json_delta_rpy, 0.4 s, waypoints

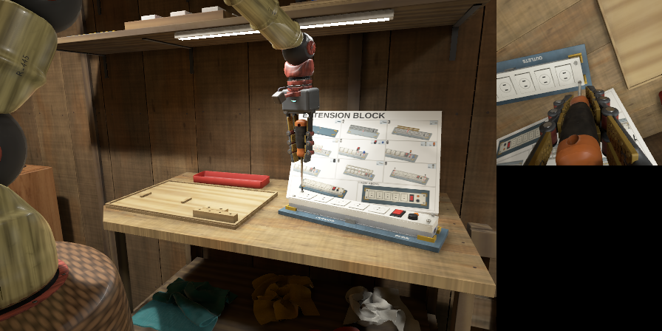R 741 -49 958, 8 -1 -100, 12 99 1, 27. Base. Camera -48 -530 1130, 74 64 -21, 65 -76 -2

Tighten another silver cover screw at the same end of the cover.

{"arm": {"position": {"x": -2.9, "y": -1.8, "z": -2.8}, "rotation": {"roll": 4.3, "pitch": 1.2, "yaw": -53.7}, "grip": 0.00}}
